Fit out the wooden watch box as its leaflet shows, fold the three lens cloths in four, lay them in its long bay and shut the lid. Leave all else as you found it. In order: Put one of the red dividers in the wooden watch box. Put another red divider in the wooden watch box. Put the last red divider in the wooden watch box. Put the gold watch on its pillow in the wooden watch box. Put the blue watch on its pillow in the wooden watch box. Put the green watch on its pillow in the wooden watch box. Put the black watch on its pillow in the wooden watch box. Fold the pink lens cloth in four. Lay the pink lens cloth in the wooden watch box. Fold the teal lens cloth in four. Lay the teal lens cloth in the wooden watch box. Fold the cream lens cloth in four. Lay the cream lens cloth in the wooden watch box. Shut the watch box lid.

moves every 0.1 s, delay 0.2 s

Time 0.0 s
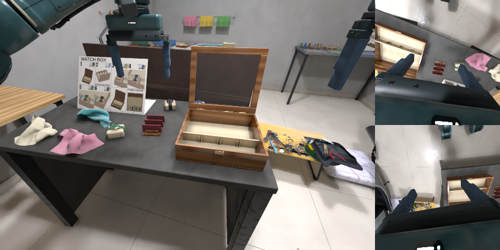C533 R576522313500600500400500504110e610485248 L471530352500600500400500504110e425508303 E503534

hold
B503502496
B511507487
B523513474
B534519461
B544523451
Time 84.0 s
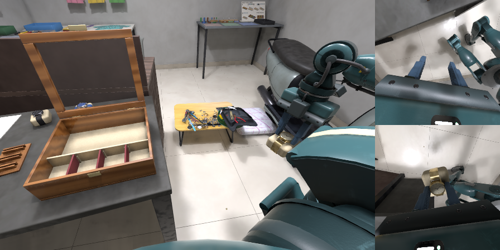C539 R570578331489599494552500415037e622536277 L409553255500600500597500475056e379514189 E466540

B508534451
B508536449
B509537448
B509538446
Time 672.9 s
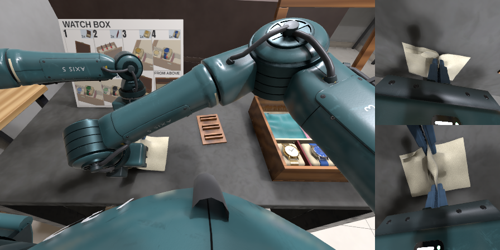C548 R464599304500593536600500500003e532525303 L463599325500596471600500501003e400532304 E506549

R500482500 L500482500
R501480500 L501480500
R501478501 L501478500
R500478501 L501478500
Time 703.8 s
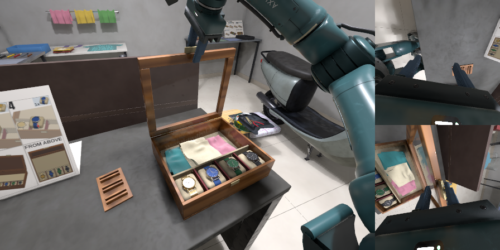C535 R504524373477586545460450577034e574519326 L418564265506600503479498598080e374515201 E478536

R502500496
R502501496
R502501496500500501500
R502501496
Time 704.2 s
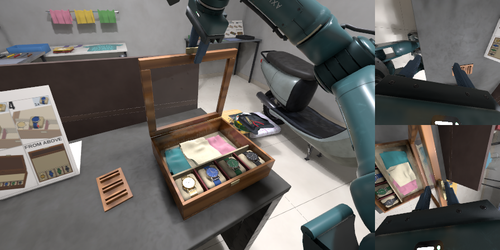C535 R505524371477587545460450577034e575519325 L418564265506600503479498598080e374515201 E478536

R502501496
R502501495
R502501496
R502500497500499500500
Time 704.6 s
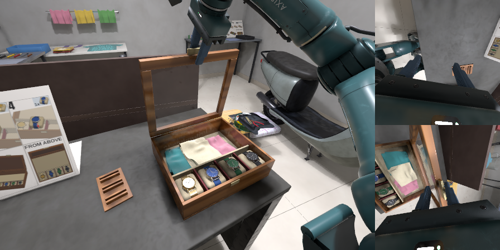C535 R506525369476586545460449577034e577520325 L418564265506600503479498598080e374515201 E478536

R501500499
hold
hold
R501500498
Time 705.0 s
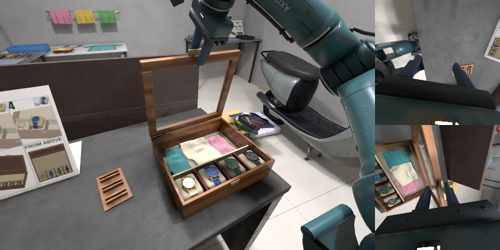C535 R506525368476586544460449576034e578520325 L418564265506600503479498598080e374515201 E478536

R502501496500500501500
R503501494
R503502493
R504502491500499501500
R505503489
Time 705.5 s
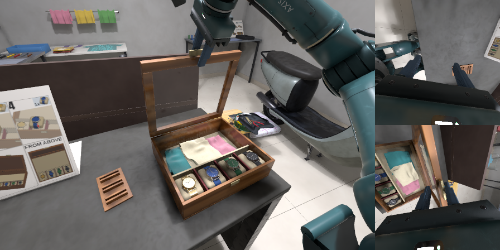C535 R507525367475586544460449576034e579521325 L418564265506600503479498598080e374515201 E478536

R506504488500499502500
R506505488
R506505488499499502500
R505505488499499502500
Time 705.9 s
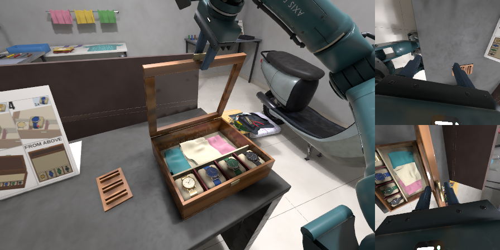C535 R509527362473586544460448576034e583523323 L418564265506600503479498598080e374515201 E478536

R505505488499498503500
R505505488500498503500
R505506488500498503500
R505506489499498503500
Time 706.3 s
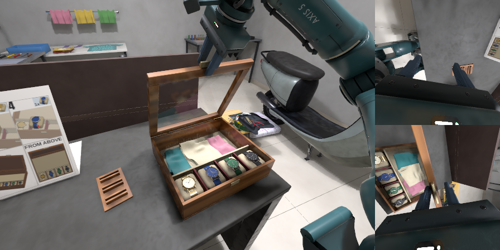C535 R512529357469585543461448576034e588525321 L418564265506600503479498598080e374515201 E478536

R505506489499498503500
R505506488499498504500
R505507488499498504500
R505508488499497504500
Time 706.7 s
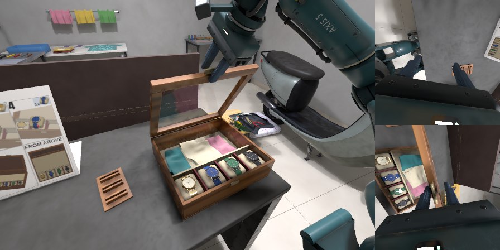C535 R514531352464584542461446575034e594528319 L418564265506600503479498598080e374515201 E478536

R505507489499497504500
R505507489499497504500
R504508489499497504500
R504509489499497504500
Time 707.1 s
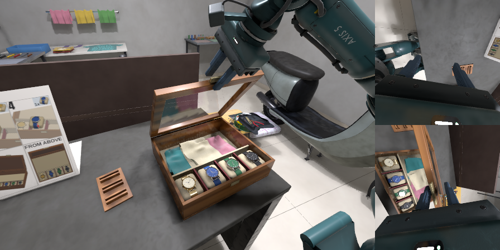C535 R516534347458582539461445574034e600531315 L418564265506600503479498598080e374515201 E478536

R504509489498497504500
R504509489498497504500
R504509489499497505500
R504509489499497505508
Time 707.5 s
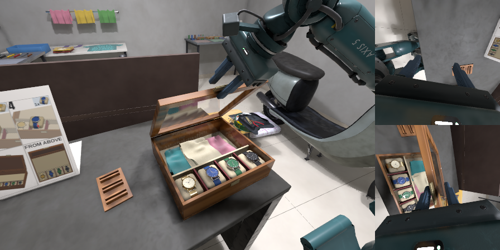C535 R518538342451580536462444573034e606534310 L418564265506600503479498598080e374515201 E478536

R504509490499497505500
R504510490499496505500
R504510490499496505500
R504510490498496505500
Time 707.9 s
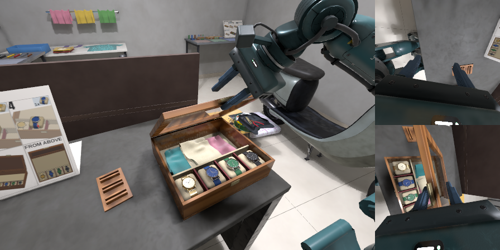C535 R520542337444577532463442573042e613537303 L418564265506600503479498598080e374515201 E478536

R504511490498496505500
R504511491499496505500
R504511491499496505500
R503511491499496505500
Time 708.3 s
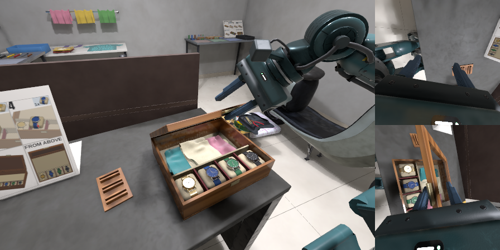C535 R521546333437573527463441572042e619538294 L418564265506600503479498598080e374515201 E478536

R503511491499496504500
R504512491499497504500
R504512492499497504500
R504513492499497504500
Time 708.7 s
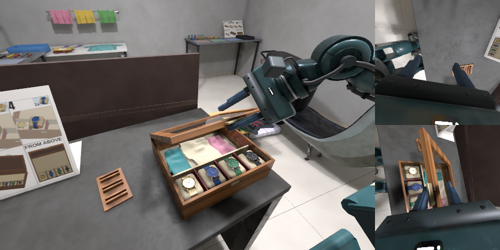C535 R523551329430568522463439571042e624538284 L418564265506600503479498598080e374515201 E478536

R503513492500497504500
R503513492500497503500e505502485
R503513493500497503500
R503513493500497503500
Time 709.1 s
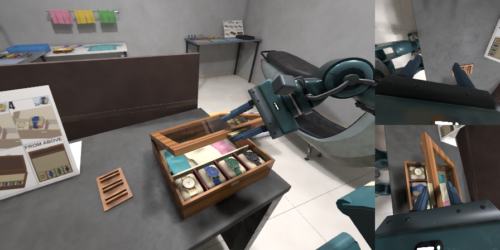C535 R524557326425564519464438569042e627537276 L418564265506600503479498598080e374515201 E478536

R503514493500498503500
R503513494500498503500
R503513494500498503500
R503514494500498503500
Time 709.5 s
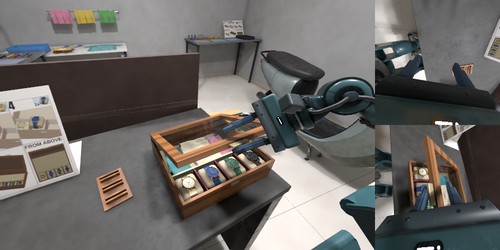C535 R526562323422560516465436568042e628537270 L418564265506600503479498598080e374515201 E478536

R503514494500498502500
R503513495500498502500
R502512496500498502500
R502510497
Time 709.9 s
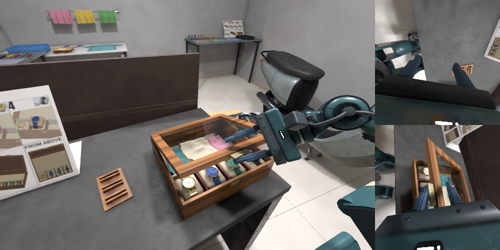C535 R527569320419557514465434567042e629537264 L418564265506600503479498598080e374515201 E478536

R501507498
R501505499
R500503500500499501500
R500501500
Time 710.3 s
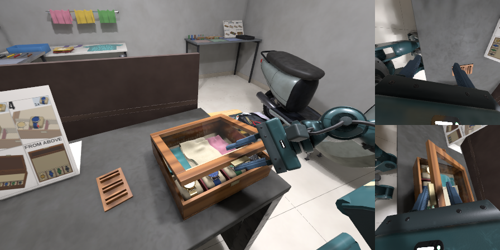C535 R528573319418555513466433566042e629536263 L418564265506600503479498598080e374515201 E478536

hold
hold
R500501500
R500503500
R501505499
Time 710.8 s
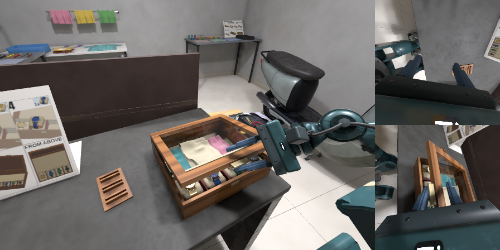C535 R528573319417554512466433566042e629537263 L418564265506600503479498598080e374515201 E478536

R501505499501500501500
R501505499
R500505499
R500506499500499500500
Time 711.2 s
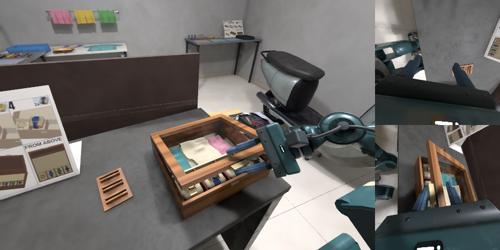C535 R528575318417554512466433566042e629537262 L418564265506600503479498598080e374515201 E478536

R500505499
R501505499500499501500
R501505499
R501505499
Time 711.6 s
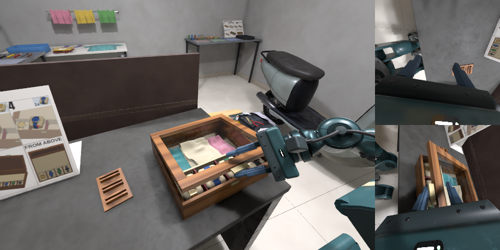C535 R528578318416553512466432565042e629537262 L418564265506600503479498598080e374515201 E478536

R501506499501500500500
R501506499
R501505500
R501505500
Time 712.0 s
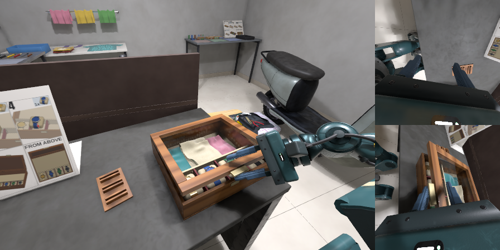C535 R529580317416553512466432565042e629537262 L418564265506600503479498598080e374515201 E478536

R501505499
R502505499500500501500
R502504499
R502504499501500500500
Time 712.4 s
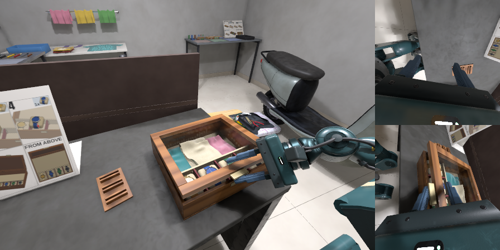C535 R529582317416552512466431564042e629537262 L418564265506600503479498598080e374515201 E478536

R502504499
R502504499
R502503500
R501503500
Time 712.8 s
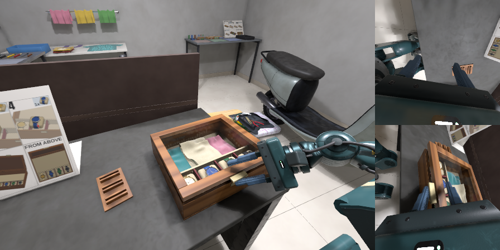C535 R530584317415552512467430564042e630537261 L418564265506600503479498598080e374515201 E478536

R501503500
R501503500
R501502500
R501502500
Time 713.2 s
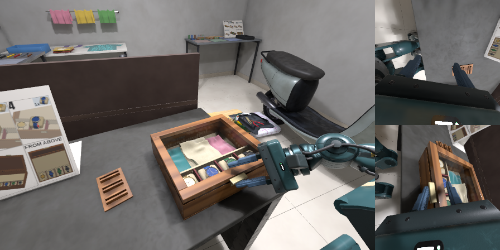C535 R530586316415552512467431564042e630537261 L418564265506600503479498598080e374515201 E478536

R501502500
R500502500
R500502500
R500502500
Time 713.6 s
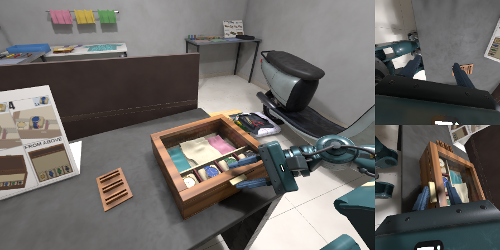C535 R531587316415552512467431564042e630537261 L418564265506600503479498598080e374515201 E478536

R500502500
R500502500
hold
R500502499
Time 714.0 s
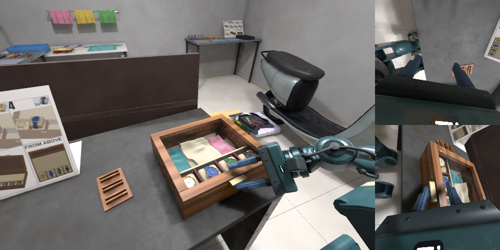C535 R531588316415552512467430564042e630537261 L418564265506600503479498598080e374515201 E478536

R500502499
hold
R500501500
hold
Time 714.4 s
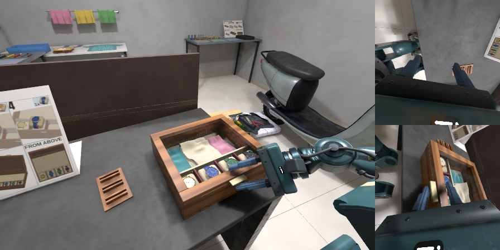C535 R531588316415552512467431564042e629537261 L418564265506600503479498598080e374515201 E478536

hold
hold
R504498500
R507495499
R510493499
